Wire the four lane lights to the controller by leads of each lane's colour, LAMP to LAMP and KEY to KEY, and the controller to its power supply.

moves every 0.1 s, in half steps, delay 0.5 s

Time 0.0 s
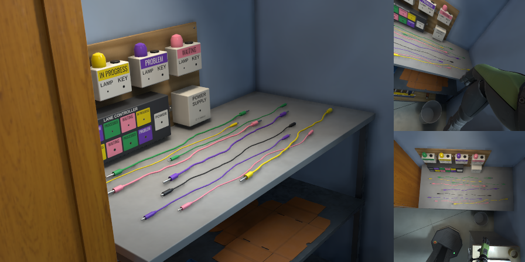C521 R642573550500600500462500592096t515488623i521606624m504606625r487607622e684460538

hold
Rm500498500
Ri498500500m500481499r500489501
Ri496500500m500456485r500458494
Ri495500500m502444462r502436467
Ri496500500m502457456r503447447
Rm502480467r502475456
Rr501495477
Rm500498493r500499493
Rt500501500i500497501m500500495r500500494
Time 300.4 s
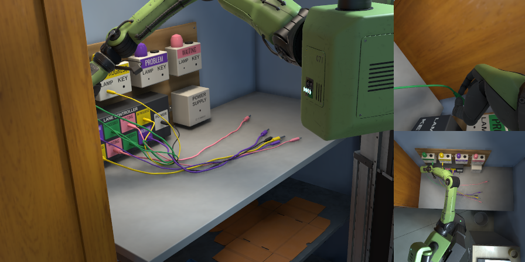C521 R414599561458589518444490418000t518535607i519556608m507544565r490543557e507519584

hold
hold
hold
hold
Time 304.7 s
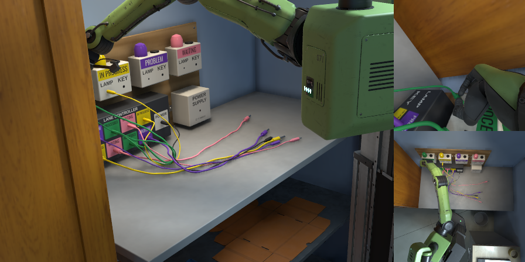C521 R401601574468586540435511425000t517534608i519554607m507545563r490543556e492520568

R497500503502502506500t504520487i504483488
R495500504t504521485i504482486
R495500507501502504500t504522485
R494500508501502502500i504481486
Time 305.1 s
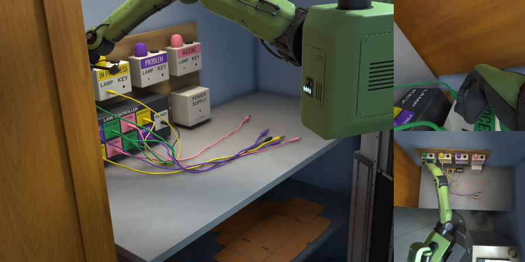C521 R399600575465584542433509426000t517541603i520550604m507545563r490543556e493519569

R491500511502500499500
R487500513502500499500
R486502514502502499500r500501500
R486502514
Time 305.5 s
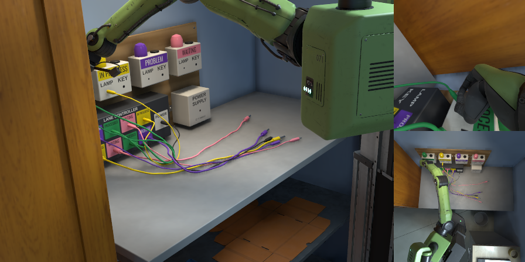C521 R399600575462582544432507427000t517541604i520550605m507545563r490543556e493519569

hold
hold
hold
Rt504518486i504484487m500500501r500500502
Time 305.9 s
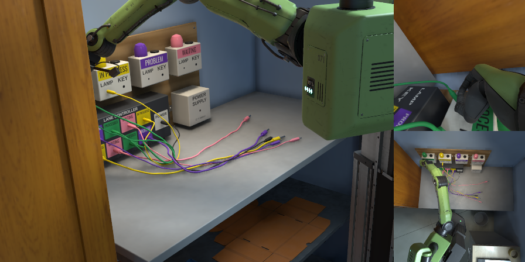C521 R398600575462581545432509427000t517542605i520550606m507545563r490542555e492519569

Rt502506494i501496495m500499505r500499505
Rt501492500i499511501m500498506r501498510
Rt500485503i498517503m500499509r501498508
Rr501500508
Rt500491502i499508502m499500505r501501507
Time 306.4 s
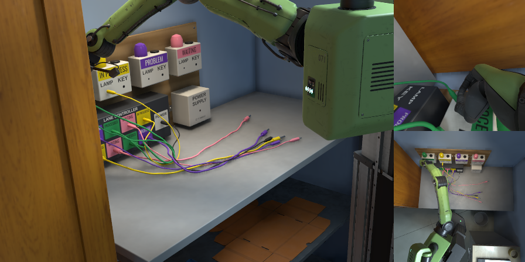C521 R398600575462580546432510427000t517542605i520550606m507545563r489543554e492520568

Rt500498499r501501507
Rt500501499i500499500m500500501r500502508
R485502510r500502508
R491502505493504498500r500503507
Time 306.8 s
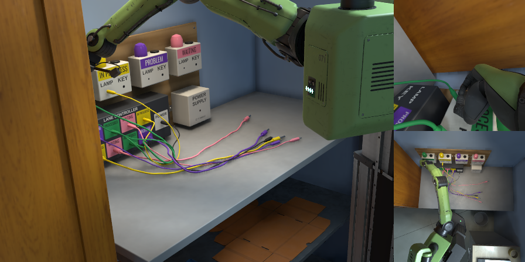C521 R399600576461580546432509427000t518536605i519558606m507543569r490539559e492520569

R500504497490504498500t500501500r500504506
R511508491487502497500i500499500r500505506
R521510485486502496500t500501500
R527506480485500497500r500500499
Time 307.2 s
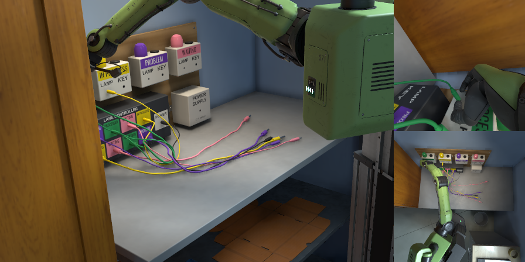C521 R399600576461580546432509427011t517528606i518566608m506543574r490537562e493520569

R524504482487500497500r500498496
hold
Rr500499497
R499500498
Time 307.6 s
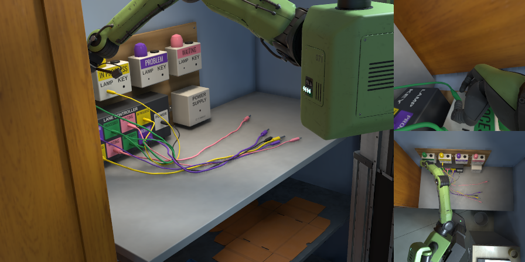C521 R399600575460581543432506427010t517529606i518565608m506543574r490540569e495519571

hold
Rt500505500i500495500
hold
Ri500495500
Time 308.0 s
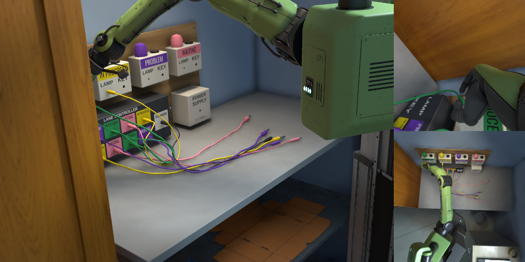C521 R405601571462585536431500427009t517530606i518564608m507543574r490541568e497518575

Ri501494500
Ri501494500
Rt500501500i501494499
Rt500502500i500495499
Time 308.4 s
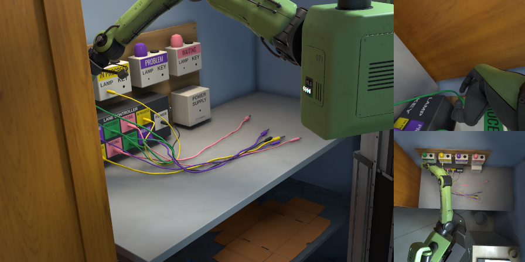C521 R404601571462585536431500427008t517530606i518564608m507543574r490540566e498518575

Rt500503500i500496499
Rt500503500i500500499
Rt501502498i501497498
Rt501503498i501496498m500500499r500500498
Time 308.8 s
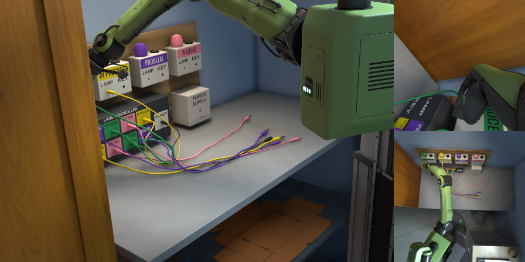C521 R404601571462585536431500427000t517535606i519556608m507543574r490540566e498518575

Ri501495498m500500498r500500497
Rm500500497
Rt500503499i500497499r500500498
Rt500504499i500497499
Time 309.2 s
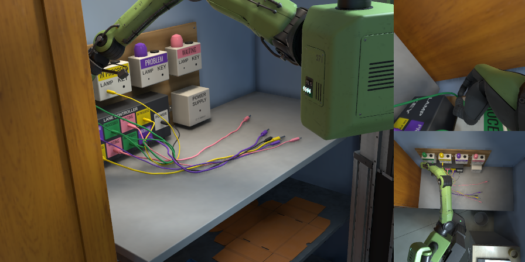C521 R404601571462585536431500427000t517536607i519553608m507543574r490540566e497518575

Rt500504498i500496498m500500499r500500499
Rt501505498i501495498m500500498r500500499
Rt501506497i501494497r500501498
R498500501t501507497
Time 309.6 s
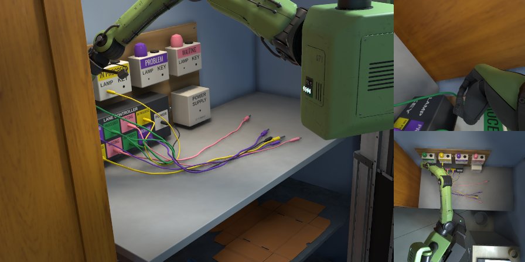C521 R404601571462585536431500427000t518538605i520550607m507543573r490541564e497518575

R495500504502500499500t501508497i501493496m500500499
R492500506t501508496r500500499
R491500508503500497500t501509495i501492495m500501499
R491502508t501510495m500501499r500500499
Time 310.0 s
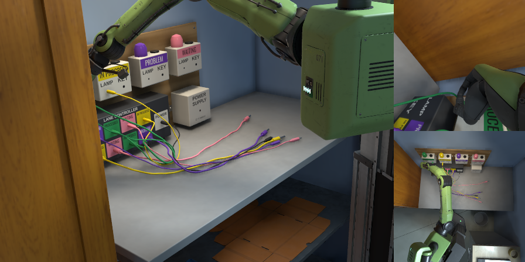C521 R404601571462585536431500427000t518539605i520549607m507543570r490541562e498518575

R491502508503498497500i501491494m500501498
R492502509503498497500t501511495i501492495r500500499
R492504509503500497500t501511494i501491494
R492506506t502512494
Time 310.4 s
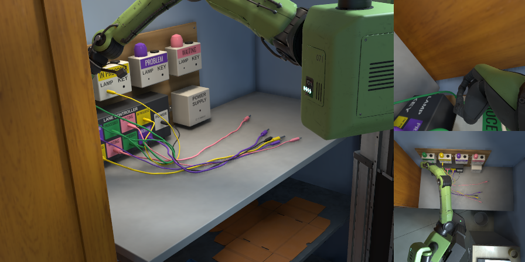C521 R404601572463585537431502427000t518539606i521549607m507543569r490541561e497518574

Rt502512493i502490493m500500499r500501499
Rt502513493
R498506507i502489493r500501499
Rt502514492i502489492m500500499r500500499
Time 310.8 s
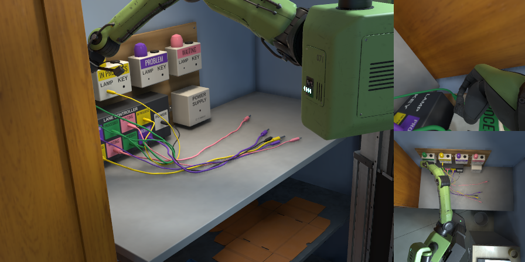C521 R402601573465585539432505427000t517539606i520549607m507544567r490541560e495519572

R500508506t502512494i502491494
R503508503t501503498i500501498m500499503r500499503
R506510500497500500500t500491501i498513501m500497505r500498507
Rt500488502i498517502m499500504r500498507
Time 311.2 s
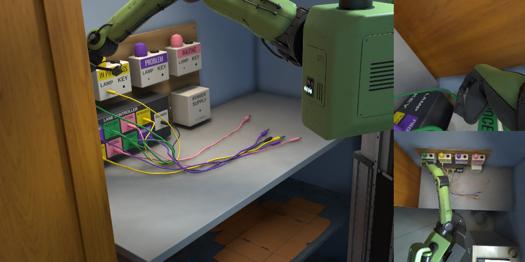C521 R401600573465585539432506427000t517539605i520549606m507545566r490542559e494519570

R506496492496496501500t500487504i498516503m499500502r500499505
R513476478491492505500t500490502i499508501m500500502
R520460465487488506500t500496500m500500505
R524456457484488506500t500499499
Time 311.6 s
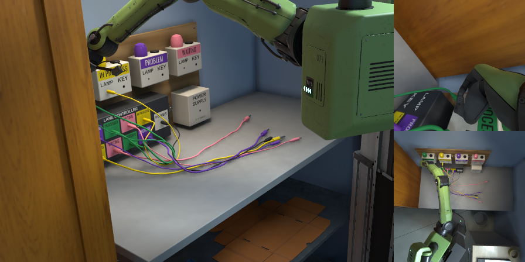C521 R401601574465585539432505427000t517540605i520551606m507544567r490542560e494519571

R522460455485488504500
R521468459487490503500
R514476470491492502500
hold
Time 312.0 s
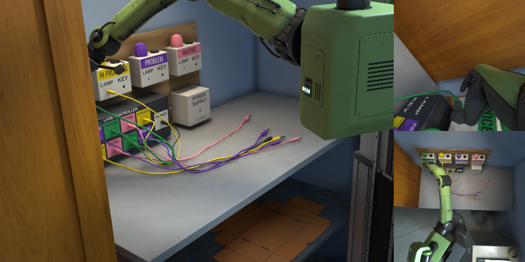C521 R403598570462586534434501425013t517526607i517567608m506543571r490540566e497518573

hold
hold
hold
hold
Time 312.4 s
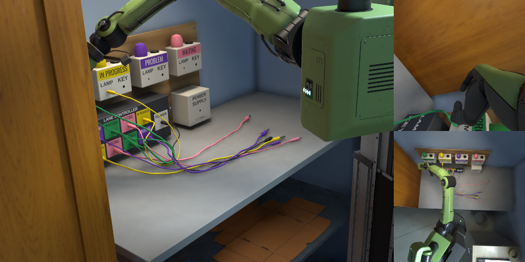C521 R407591561457588522440491420014t517527606i517568608m506543575r490540566e503515578

R490512519506504498500
R480524538513508494500
R471532550516510491500
R469534550516510491500
